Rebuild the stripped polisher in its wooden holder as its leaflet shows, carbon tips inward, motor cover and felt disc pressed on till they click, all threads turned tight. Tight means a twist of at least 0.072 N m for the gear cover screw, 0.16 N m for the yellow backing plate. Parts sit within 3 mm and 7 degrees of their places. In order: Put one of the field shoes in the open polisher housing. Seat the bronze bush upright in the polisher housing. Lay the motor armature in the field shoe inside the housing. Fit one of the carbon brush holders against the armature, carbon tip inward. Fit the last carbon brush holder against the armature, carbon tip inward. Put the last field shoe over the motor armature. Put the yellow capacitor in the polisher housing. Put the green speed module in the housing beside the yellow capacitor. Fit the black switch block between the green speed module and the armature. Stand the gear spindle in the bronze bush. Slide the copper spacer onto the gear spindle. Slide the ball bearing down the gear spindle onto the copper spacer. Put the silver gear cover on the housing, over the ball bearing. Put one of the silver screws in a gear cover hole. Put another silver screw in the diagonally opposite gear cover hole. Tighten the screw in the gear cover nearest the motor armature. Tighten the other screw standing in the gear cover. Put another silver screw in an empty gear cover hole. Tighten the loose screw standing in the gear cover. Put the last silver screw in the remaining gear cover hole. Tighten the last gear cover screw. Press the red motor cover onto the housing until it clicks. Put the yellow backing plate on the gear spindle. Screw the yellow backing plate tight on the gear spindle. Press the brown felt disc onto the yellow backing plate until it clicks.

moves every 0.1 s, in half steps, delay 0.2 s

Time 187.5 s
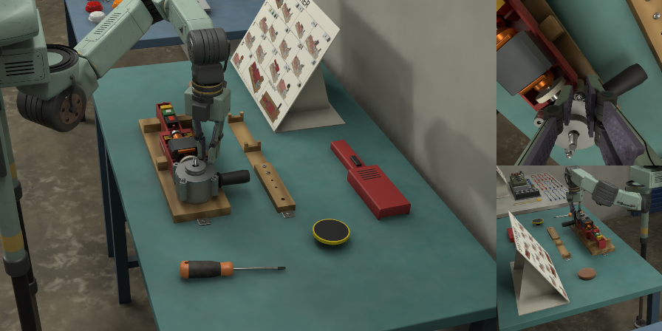C533 R482719593500600500596500473014e447663676

R504500498500608500500
R503500495500608500500
R502500497500608500500e517526497
R501500496500608500500e512516496
R501500496500606500500e502498497
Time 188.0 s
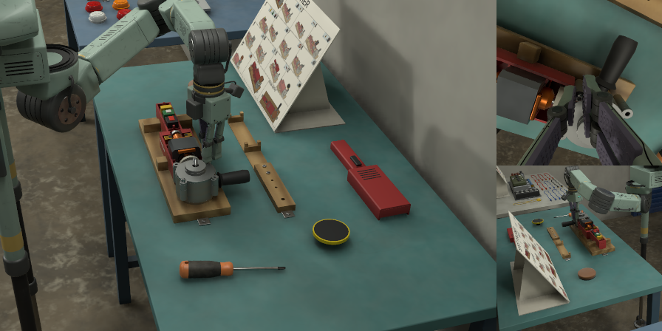C533 R483719593500600500555500417007e453673676

R499500494500606500500e507508497
R498500496500608500500e500498500
R498500496500608500500e507508497
R497500498500600500500e498490496
R498500499500564500500e494486498
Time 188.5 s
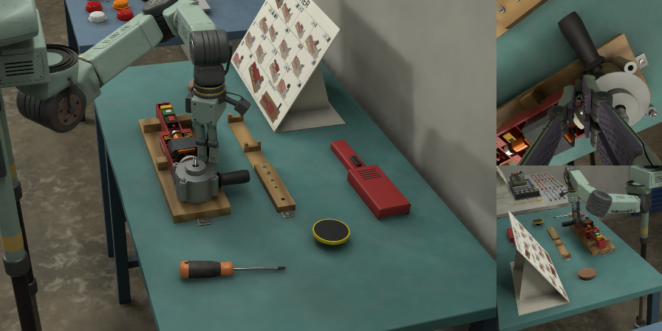C533 R483719591500600500465500406007e454675675

hold
hold
R499500502502500501500
hold
R501500503500492500510
